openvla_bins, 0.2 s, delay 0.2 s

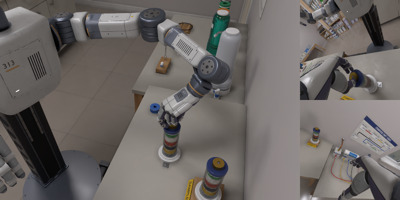R -277 105 446, -1 73 68, 81 40 -42, 96, tips 15 -12 123, 21 106 124, 4 106 125, -13 107 122, -28 104 102. L 75 70 815, -1 75 67, 96 -18 20, 24, tips 18 -31 122, 24 -70 125, 6 -70 124, -10 -41 63, -21 -39 56. Base. Camera 800, 1 -73 -68

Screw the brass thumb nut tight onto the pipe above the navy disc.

128 128 128 128 128 128 255 128 128 128 128 128 128 128 128 128 128 128 128 128 128 128 128 128 128 128 82 86 129 129 125 128 128 130 128 128 129 128 128 128 129 128 128 128 128 128 128
